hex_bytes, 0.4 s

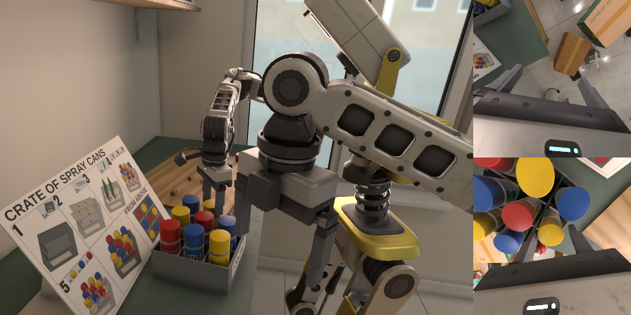R -39 433 718, -1 100 0, -50 -1 87, 62. L 64 258 327, 0 100 0, 68 0 -73, 110. Base. Camera 566, 2 38 92, 100 -6 0

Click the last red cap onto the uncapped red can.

5E1AC36B18008008006E0800800800800800800000800800800
